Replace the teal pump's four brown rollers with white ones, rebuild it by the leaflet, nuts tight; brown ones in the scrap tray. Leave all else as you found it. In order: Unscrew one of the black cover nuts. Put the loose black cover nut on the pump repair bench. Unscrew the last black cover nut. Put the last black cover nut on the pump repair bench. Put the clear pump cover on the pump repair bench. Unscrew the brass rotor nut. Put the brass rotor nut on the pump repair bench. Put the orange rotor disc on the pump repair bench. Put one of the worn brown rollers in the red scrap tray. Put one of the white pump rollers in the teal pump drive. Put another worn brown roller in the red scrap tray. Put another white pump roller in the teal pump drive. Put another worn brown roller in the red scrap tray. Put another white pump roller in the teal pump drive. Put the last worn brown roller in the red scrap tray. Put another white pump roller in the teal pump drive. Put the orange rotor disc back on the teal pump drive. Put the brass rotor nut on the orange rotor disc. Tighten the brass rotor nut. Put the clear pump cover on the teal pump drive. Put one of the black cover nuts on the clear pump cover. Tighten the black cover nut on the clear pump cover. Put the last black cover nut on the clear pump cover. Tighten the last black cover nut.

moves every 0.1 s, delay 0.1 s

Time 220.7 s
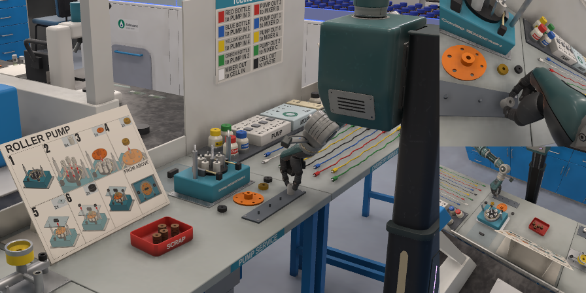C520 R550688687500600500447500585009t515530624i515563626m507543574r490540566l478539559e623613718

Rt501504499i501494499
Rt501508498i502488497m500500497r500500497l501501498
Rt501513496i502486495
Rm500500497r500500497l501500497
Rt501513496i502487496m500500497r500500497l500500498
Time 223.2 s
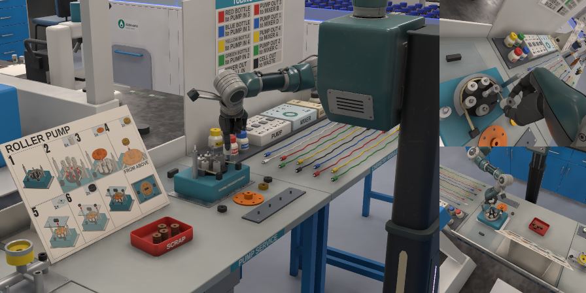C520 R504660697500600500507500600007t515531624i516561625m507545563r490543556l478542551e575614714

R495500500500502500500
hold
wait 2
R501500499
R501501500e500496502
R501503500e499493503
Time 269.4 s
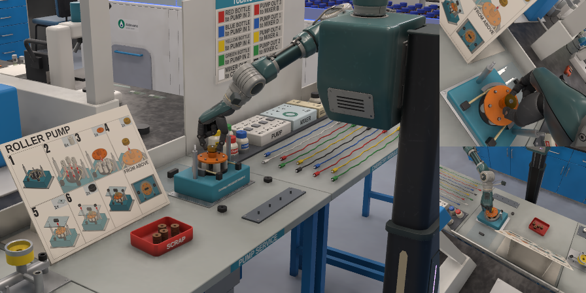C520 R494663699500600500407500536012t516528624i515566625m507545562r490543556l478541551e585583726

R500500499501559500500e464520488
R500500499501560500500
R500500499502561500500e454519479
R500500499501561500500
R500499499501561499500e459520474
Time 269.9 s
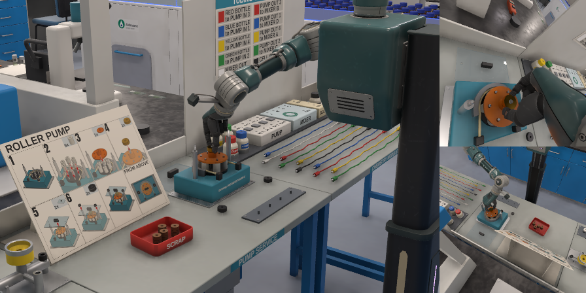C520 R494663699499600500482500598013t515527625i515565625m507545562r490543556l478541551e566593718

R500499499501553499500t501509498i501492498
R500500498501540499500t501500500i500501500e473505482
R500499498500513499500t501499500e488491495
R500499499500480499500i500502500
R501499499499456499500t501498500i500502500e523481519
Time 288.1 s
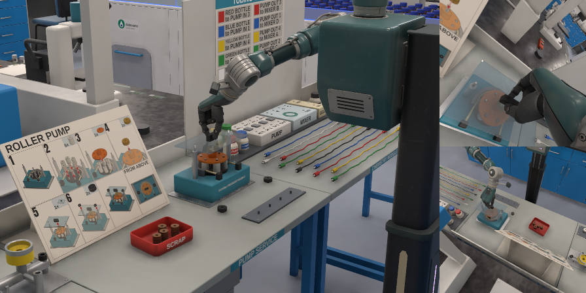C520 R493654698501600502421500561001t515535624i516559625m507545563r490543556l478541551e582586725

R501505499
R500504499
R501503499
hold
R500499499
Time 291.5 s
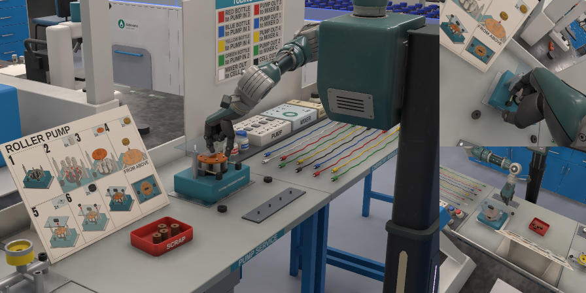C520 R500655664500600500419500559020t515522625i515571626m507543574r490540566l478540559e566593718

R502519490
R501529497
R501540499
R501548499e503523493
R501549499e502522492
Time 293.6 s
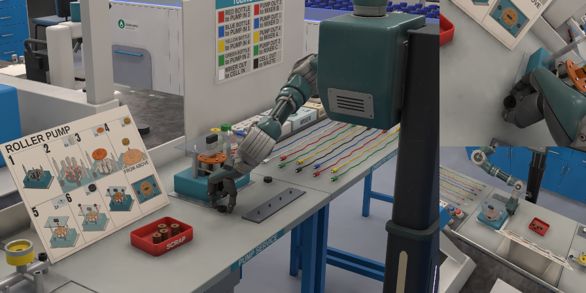C520 R501692659500600500419500559016t515525625i515569626m507543574r490540566l478540559e565614709

Rt500505500i500494500
Rt500504499i500495499
Rt501510497i502490497m500500498r500501498l501500498
Rt501516495i502485495m500500497r500500497
Ri502485495m500500497l501500497
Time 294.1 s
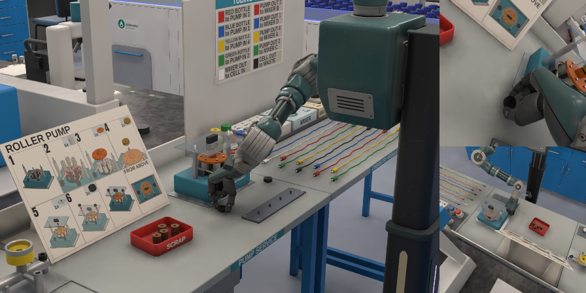C520 R501692659500600500419500559010t515529624i515565625m507543572r490541564l479540558e565614709

Rt501516495m500500497r500500497
Rm500500497r500500497l500500498
Rt501515496m500500497r500500497l500500498
Rm500500497r500500497l500500498
hold
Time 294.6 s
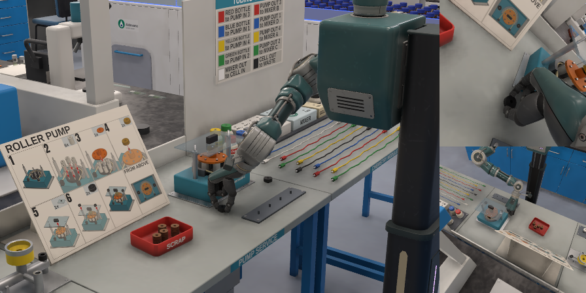C520 R501692659500600500419500559009t515530624i515565625m507544568r490540560l479540555e565614709

Rm500500497r500501497l500501498
R500495499
R500486499m500500497l500501498e498491504
R500473499e497484507
R500461499m500501498r499501499l500501499e498479510
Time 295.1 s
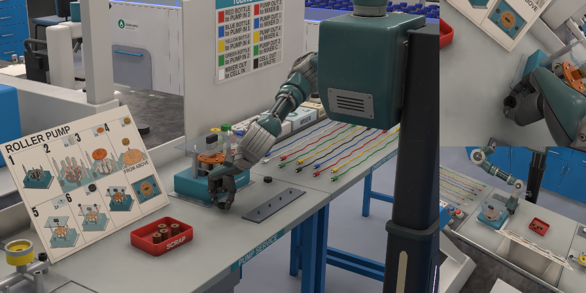C520 R501689659500600500419500559010t515529624i515565625m507544564r490541557l478541552e565612709

R500451498500499500500e499475511
R499446498e499473511
R498449500500494500500r500502499e502470512
R497458503500486500500e509468515
R495468506500477500500
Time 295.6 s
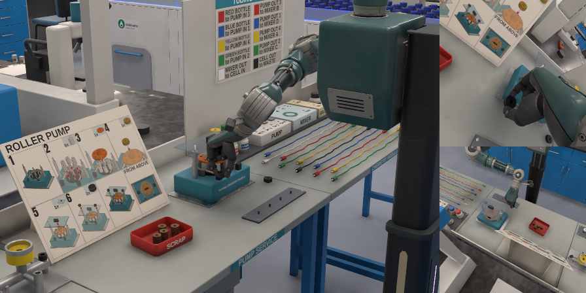C520 R500663659500600500414500551010t515529624i515565625m507545563r490543556l478542551e565597716

R494476507500469499500
R492481508500464499500
R491485509500461500500e525466515
R491489510499460500500
R491491510499459500500
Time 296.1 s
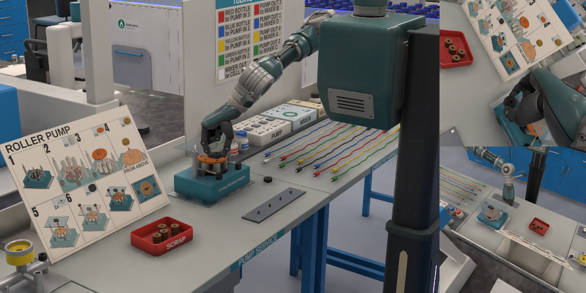C520 R497654664500600501400500500010t515529624i515565625m507545563r490543556l478542551e574584723

R492493509499462500500
R492494508499468500500e494461497
R493495506499474500500e489468494
R493496506500476500500e497495499
R494497506500474500500e506527504
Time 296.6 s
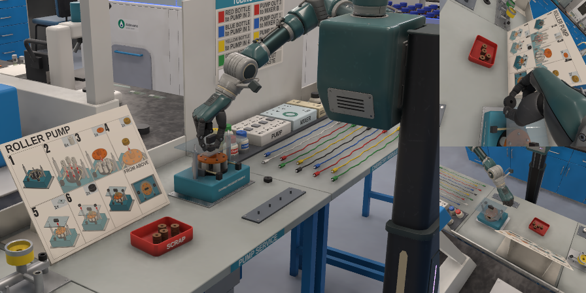C520 R493651668500600500416501446010t515529624i515565625m507545563r490543556l478542551e574567723

R495498506499471500500
R495497507499468500500e498539499
R493496507500464500500e487531494
R492497508500461500500e476524489
R491497508500459500500e468514485
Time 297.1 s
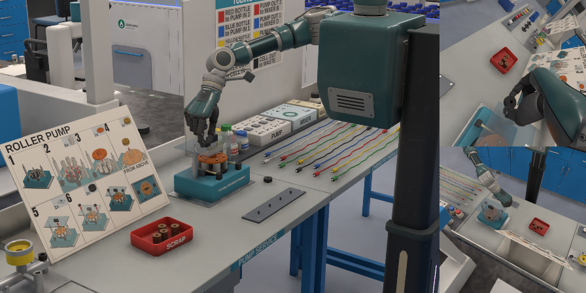C520 R489650673500600500462500408010t515529624i515565625m507545563r490543556l478542551e571583722

R491496509500459500500e465509482
R491497510500459500500e461505478
R491497510500459500500e458504474
R491497510500459499500e458501470
R492499508501462499500e460497469
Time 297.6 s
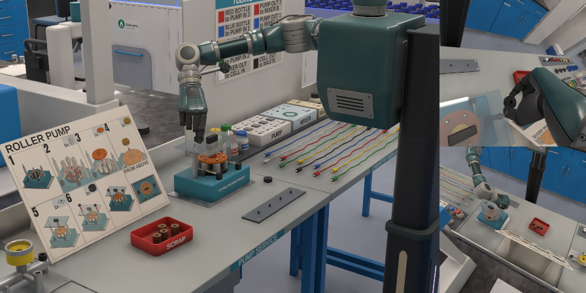C520 R485648678499600499524499403010t515529624i515565625m507545563r490543556l478542551e556585713

R493500508501466500500e465495471
R495500507501472500500e474496475
R497502505501480500500
R498503502502488500500
hold
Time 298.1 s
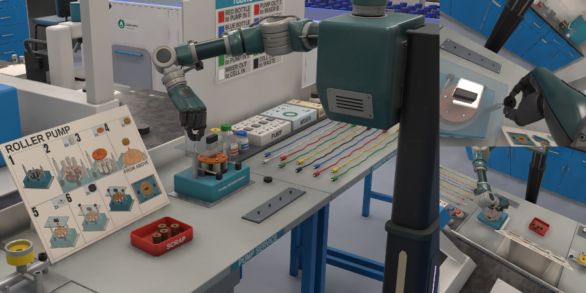C520 R482649681500600499568500426010t515529624i515565625m507545563r490543556l478542551e541584700

R500500499501498500500
hold
R501500499
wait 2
R501500499
R502501500
R502502501
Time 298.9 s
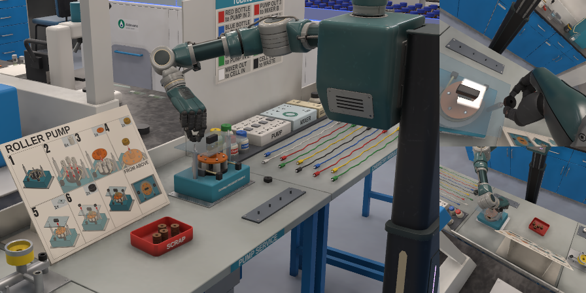C520 R482650682500600500569500428010t515529624i515565625m507545563r490543556l478542551e541585700

R502504500
R501505499
R500506498
R500505498
R501505498
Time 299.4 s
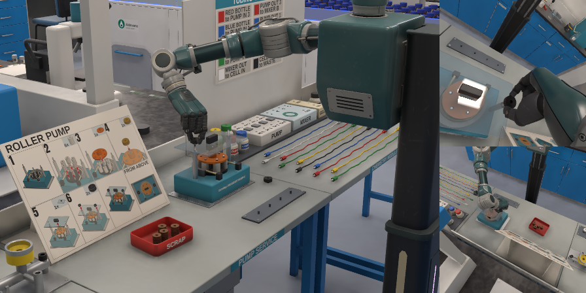C520 R482652682500600500569500428010t515529624i515565625m507545563r490543556l478542551e541586699

R501505498
R501506499
R500506499
R501506498
R501504498
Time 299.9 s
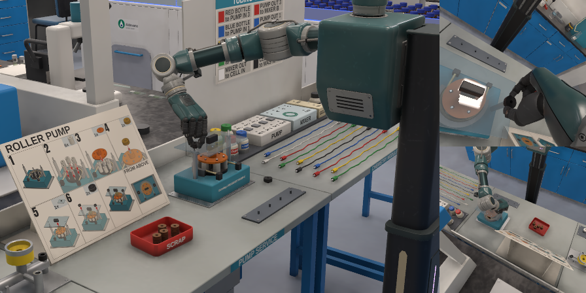C520 R482655682500600500569500428010t515530624i515565625m507545563r490543556l478542551e540588699

hold
R501499499
hold
hold
hold
R500500498
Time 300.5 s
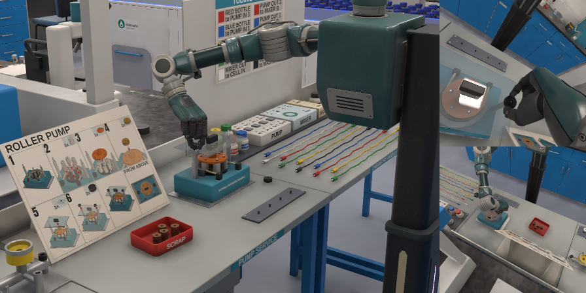C520 R482655682500600500569500428010t515530624i515565625m507545563r490543556l478542551e540588699

hold
R500500498500507500500
R501501499501528500500
R501501499501548501500e535503533
R501501499500558501500
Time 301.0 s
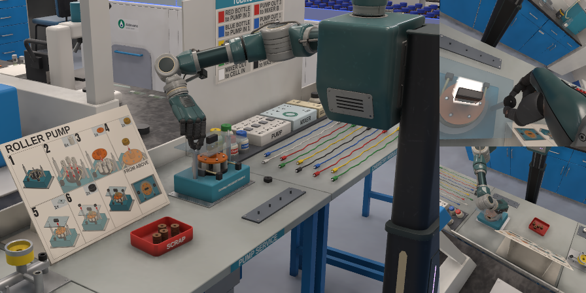C520 R482656682500600501550501414010t515530624i515565625m507545563r490543556l478542551e543589702

R501501499500560501500e550499537
R501501499500561501500
R500501499500559501500e546490527
R500501499500553501500e536481520
R500501499500546501500
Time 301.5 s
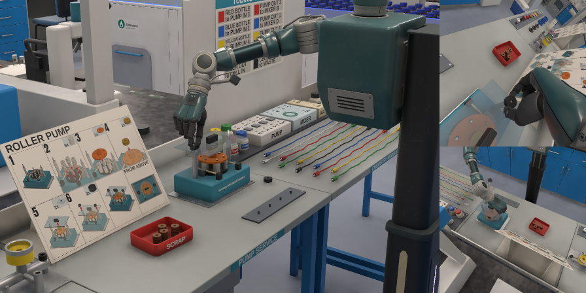C520 R482655682500600501446501416010t515530624i515565625m507545563r490543556l478542551e569584721

R500502499500540501500e512472507
R500501499500533501500
R501501499501527501500
R501501499501524500500e491469495
R501501500500523500500e489470493
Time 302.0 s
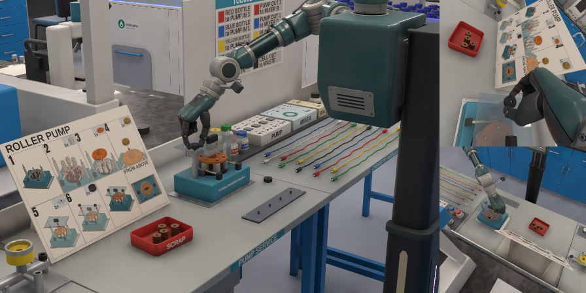C520 R482655682500600500412500453010t515530624i515565625m507545563r490543556l478542551e572573722

R501501500500524500500
R501501499501527500500
R501501499501531500500
R501501500501534500500e499522501
R500501500501540500500
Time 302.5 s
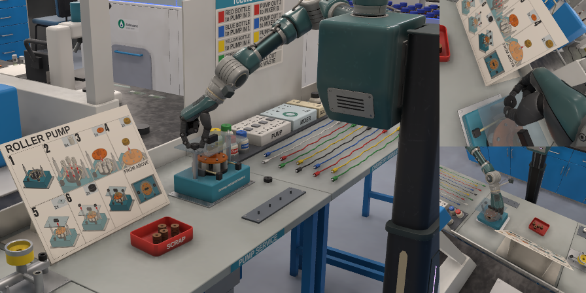C520 R482655682500600499400500497010t515530624i515565625m507545563r490543556l478542551e570569722

R500501500501550500500e479519492
R500501500501557500500
R500501500502560500500e460516478
R500500500502561499500
R501500500502562499500
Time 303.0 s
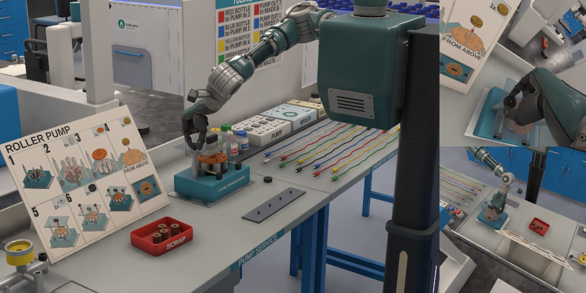C520 R482656682499600499435500576010t515529624i515564625m507545563r490543556l478542551e560578717

R501500500501562499500e464521470
R501500500501561499500
R501500499501553499500t500508498i501493498
R502500499501541499500t501500500i500501500e482516479
R502500499501513499500t501499500
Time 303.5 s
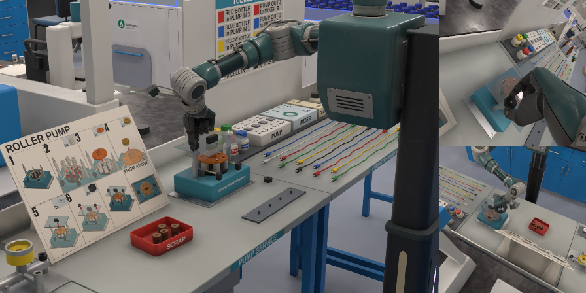C520 R482656682499600500533501594011t514528624i515565625m507545563r490543556l478542551e542589701

R502500499501477499500t501499500i500502500
R502500499500451499500t501499500i500502500e520481523
R502500499500441499500t500498500i500503500
R501499499500439499500t500497500i500502500e532477529
R501500499500439499500t500497500
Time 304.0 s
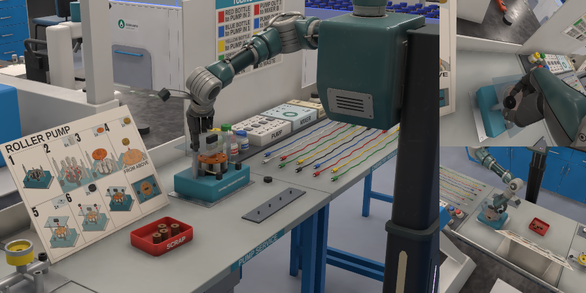C520 R482656682500600500473500596016t515525625i515568625m507545563r490543556l478542551e548584708

R500499498499439500500i500501500m500499504r500498504l501498502e540483527
R501500498499439500500t500499500m500498507l500499503
R500499498499441500500i500501501m499499509r500498507l501498506
R501500499499445500500
R500499498499450500500i500501500m499501504l500500503e512472504
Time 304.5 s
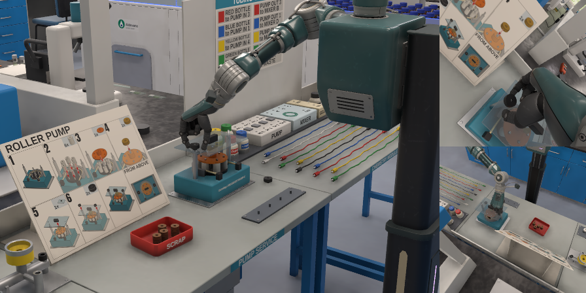C520 R483656682501600500402501518018t515523625i515570626m506543571r490541562l479539557e569574721

R500499499499461500500r500500502l500500502e498467497
R499499499499472501500r500500502e491469493
R499499499499479501500m500500501
R500499500500480500500l500500501e495491496
R500498500500480500500m500500501r500500501
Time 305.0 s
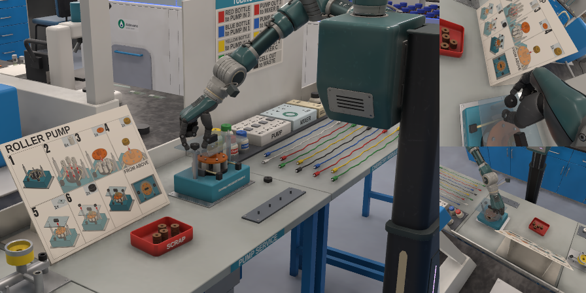C520 R482656682500600500405500470019t515523625i515571625m506543573r490541565l479539559e568562719

R500500498500478500500e513534510
R500500498500473500500e516552512
R501501498500469500500e513556507
R501500498499466500500e502551499
R501499498500460500500e491544492
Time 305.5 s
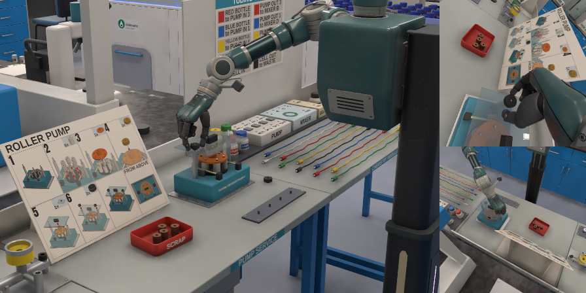C520 R482656682500600500426500432019t515523625i515571625m506543574r490541566l478539559e572577722

R500500498500450500500
R500500498500442500500
R499499498499439499500
R500498498500439499500e444501463
R500499499501439499500t500501500
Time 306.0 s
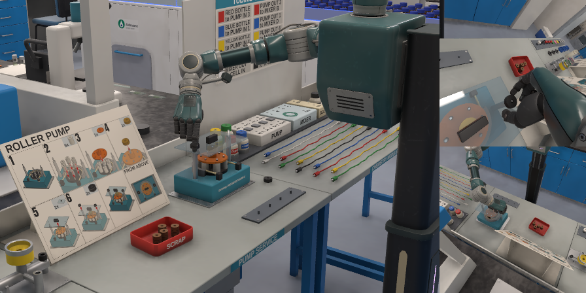C520 R482656682500600499508499400019t515523625i515571625m506543574r490541566l478539559e559592714

R500498499501448500500t500506500i500496500
R500498499501463499500
R500498500502479500500t500506500i500496500
R500499500502491500500t500500499i500496500e490495491
Ri500496500
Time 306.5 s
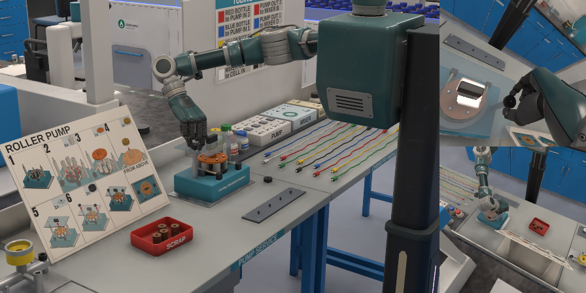C520 R482656682499600499568500427012t515528625i515567625m506543574r490541566l478539559e542591699

Rt500505499i500497499
Rt501512498i501491498m500500498r500500498l501500498
R500500499500505500500t501510498i501493498m500500497r500500497
R501500499500525500500i501492498m500500497l501500497
R501500498501546500500i501491497m500500497r500500497e534505530
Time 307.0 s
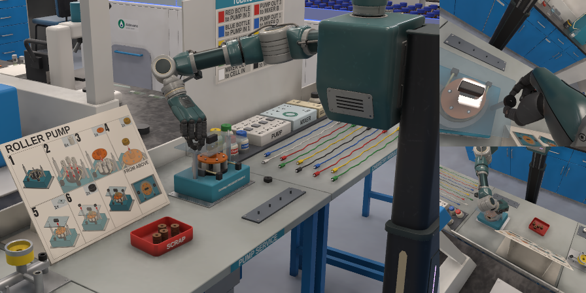C520 R482656682500600500565500424010t515530624i516566625m506543572r490541564l479539558e541590699

R502500499501558501500t500509498i501490498m500500497r500500497l501500498
R501501498500561501500t500510497i501489497m500500497l500500498e549502537
R501501498500561501500t501512497i501488497m500500497r500500497l500500498
R500500498500559501500t502514496i502487496m500500497l500500498e548491528
R500500498500553501500t502515496i502485496m500500497r500501497l500501498
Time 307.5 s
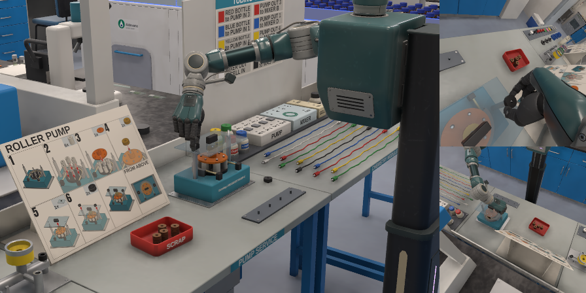C520 R482656682501600501472501404010t514530624i515565625m506544567r490540560l479540554e562591716

R500500498500546501500m500500497l500501498e527477515
R500500499500541501500m500501498l500501498
R500500499501537501500m500501498r499501498
R501501498500533500500
R501501498500531500500
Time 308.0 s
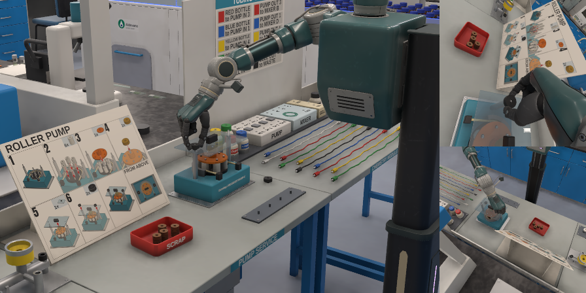C520 R482656682500600501414501448010t515530624i515565625m506544563r490542557l478541552e574580723

R501501498500532500500
R501500498501535500500
R500500499501537500500e503525500
R500500499501540500500
R500500499501548501500e485524492
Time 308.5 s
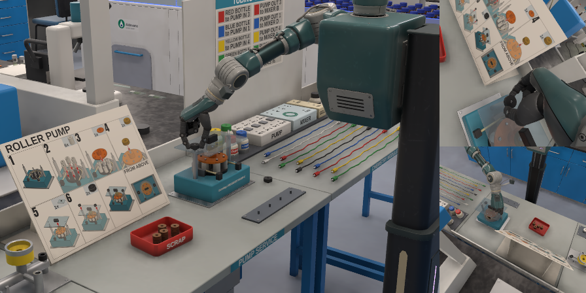C520 R482656682500600500400500503010t514530624i515565625m506544563r490542556l478541551e574580723

R499500499501556501500
R499500499501560501500e463518480
R499500499501561500500
R499499499501561499500t503516495m500501500r500501500l500501499e457518470
R500499499501561499500e458516467
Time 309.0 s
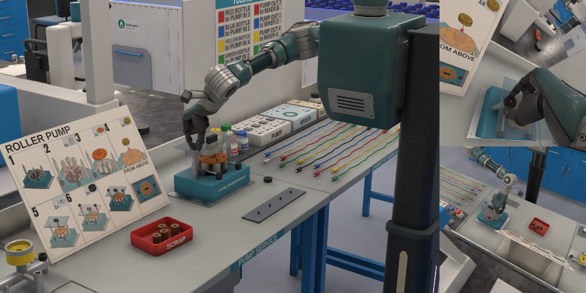C520 R482656682499600499455500589010t514529624i515564625m506545563r490542556l478541551e557592713

R500499499501561499500e459503467
R500499499501558500500t502512497i501491497e462491469
R500499499501546500500t500503499i500497499e471487476
R501499500501526499500t500499500i500501500e483487486
R501499500500492499500t500498500
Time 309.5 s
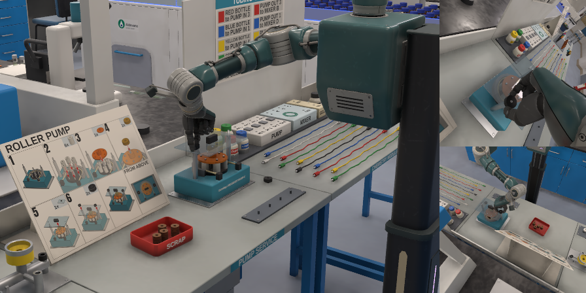C520 R482656682499600501533500594012t514529624i515566625m506545563r490543556l478542550e543591701

R501499499499461499500t501498500i500502500e514481518
R502499499499444499500t501498500i500502500
R502499499499441499500t500496500i500504500
R501500498499441499500t500497500
R500501498499441500500m500499502r500499501l500499501
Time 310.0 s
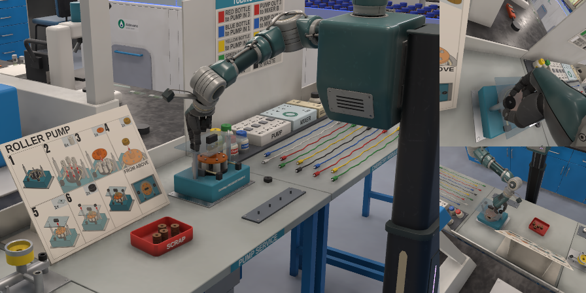C520 R482656682500600500453500588019t514524624i515570625m506545563r490543556l478542550e554582712

R500500498499441500500m500498506r500500503l500498504e541486526
R501500498499441500500m500498507r500499504l501498506
R501499498499444500500m500499507r500497505l501500504e532483517
R501500499499447500500t501500500m500500502r500498506l501500502
R499499499499457500500m500500502l500500502e509477503
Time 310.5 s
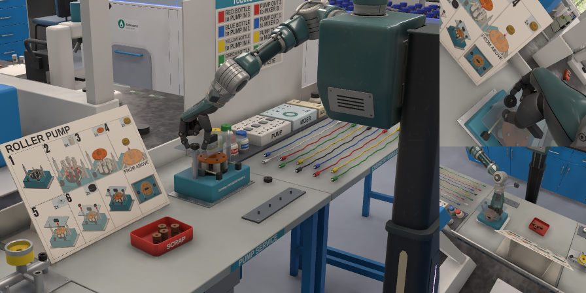C520 R482656682501600501402501519019t514523624i515571625m506543571r490540561l478540556e568576721

R499499499499467501500m500500502r500501503
R499499499499474501500l500500502
R500499499499477500500
R499499499499477500500m500501502r500500501
R499499499500475500500l501500501e507520505
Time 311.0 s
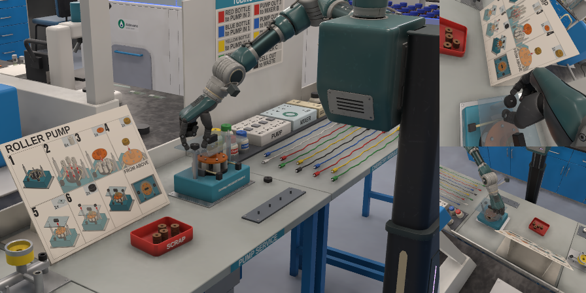C520 R482656682500600500407501463019t515523624i515571625m506543573r490540565l478540558e569566720

R500500498500473500500e511541508
R502500498500472500500e510550505
R501500498499471500500l500499501e505546500
R500499498500465500500e494545493
R500500498500454500500
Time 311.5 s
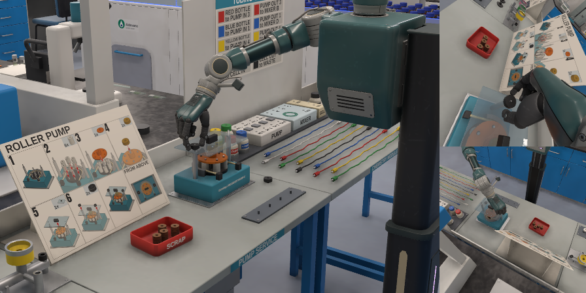C520 R482656682500600500431500427019t515523624i515571625m506544574r490540566l479539559e572582722

R500500498500446500500
R500499499499442500500
R500499498500440499500e447503466
R500499499501440499500
R500498499501445499500t500505500i500495500e450490461
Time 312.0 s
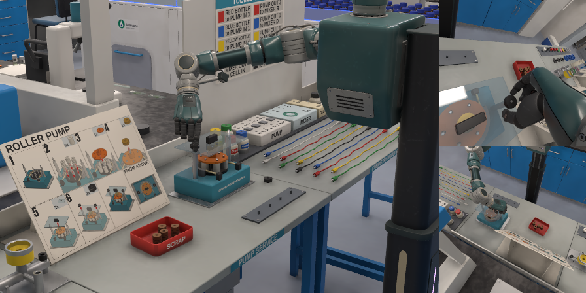C520 R482656682499600499529500404019t515523624i515571625m506544574r490540566l478539560e551593708

R500498499501455499500
R500497500501469500500t500505500i500495500
R501499500t500504500i500496500
Rt500504499i500496499
Rt500508498i501491498m500500497r500500497l501500498
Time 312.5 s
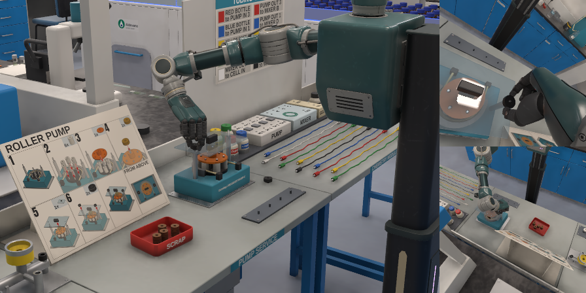C520 R482656682500600499568499427012t515528625i515566626m506544574r490540566l478539560e541590699

Rt501510497i502489497
R500499499501503500500m500500497r500500497l501501497
R500500499501522500500t502511498i502488497m500500497r500500497l501500497
R501501499501544500500t501506499i500492498m500500497r500500497e529502528
R502501500501558500500t501507499i500491498m500500497r500500497l500500498
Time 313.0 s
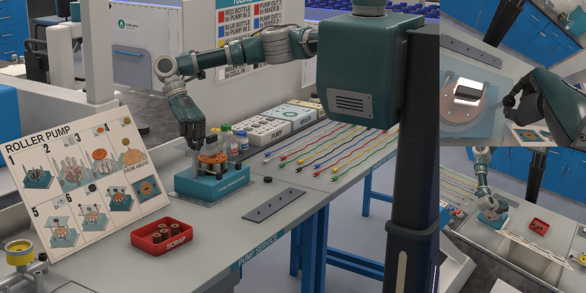C520 R482656682500600500553500415010t515529624i516565626m507544570r490540562l479539556e543591701

R502500500500561501500t502509498i501490497m500500497r500500497l500500498
R501501499500561501500t503510497i502488496m500500497l500500498e553498535
R501501498500560501500t503512497i502486496m500500497r500501497l500501498
R501500498500554501500t503513496i502485496m500500497l500501498e538485522
R501500498500547501500t503515496i502484495e527480515
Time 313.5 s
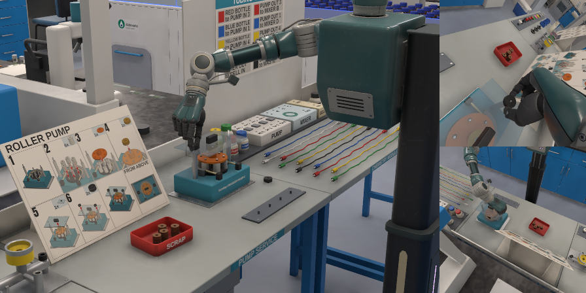C520 R482656682501600501456501410010t514529624i515565625m507544565r490540558l479540553e565589718

R501501498500542501500m500501498r500501499l500501499
R501501498500537501500l500501499e509473506
R502500498500533501500r499501499
R502501498500531500500
R502501497500531500500
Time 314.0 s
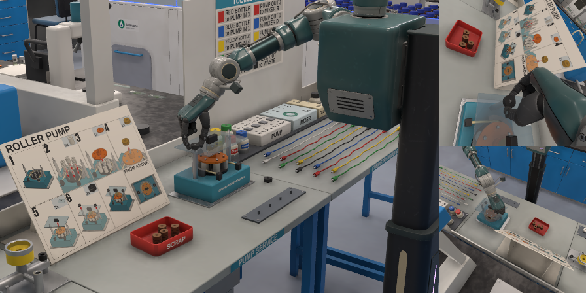C520 R482656682500600500410500456010t514529624i515564625m507545563r490542556l478541551e573577723

R502501497501532500500t504515496r500502499l500501500
R501501497501535500500
R501501498501537500500e500530499
R500500497501544500500
R500500498501553500500
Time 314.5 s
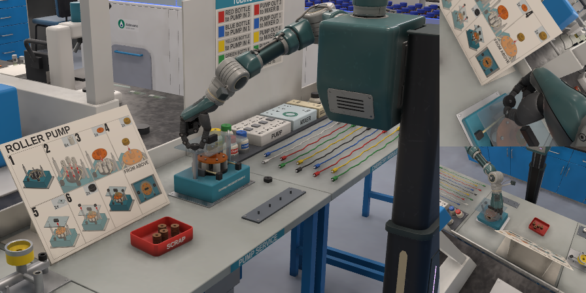C520 R482656682500600500401500514010t515530624i515564625m507545563r490543556l478542551e573580723

R500500497501559501500e465520481
R499500497502560501500
R499500498502560500500e456517471
R499500498501561500500
R499500498501561500500e459509467
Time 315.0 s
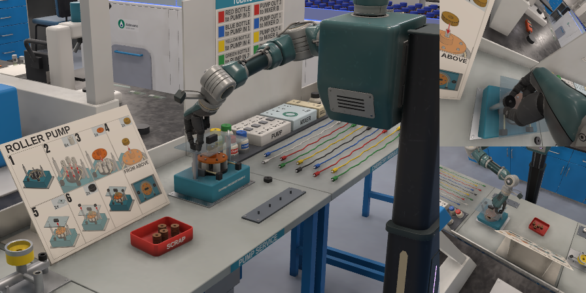C520 R482656682499600499458500591011t514529624i515564625m507545563r490543556l478542551e558591714

R499500498501560499500t504514496i502488497e461497467
R499499499501550499500t502506499i501495499e468489473
R500499499501535499500t500499500i500500499e480490482
R500499499501502500500t501498500i500501500
R501499499500468499500t501498500i500501500e509484513
